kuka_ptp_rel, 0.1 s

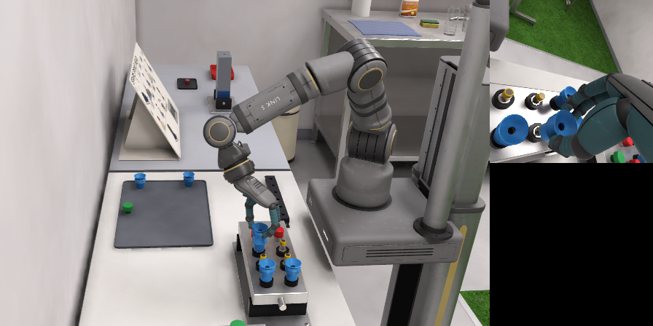R joints -59 30 -45 99 -129 -87 41, 355 225 169, 0 0 -100, -73 68 -1, 26, tips 12 18 104, 20 57 105, 5 57 105. Torso joints 546. Base. Camera 546 1198 812, -14 -88 -45, -99 12 5

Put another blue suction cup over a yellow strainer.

PTP_REL {A1 0.12, A2 -0.12, A3 0.12, A4 0.27, A5 0.21, A6 0.31, A7 -0.70}
GRIP(10.9)
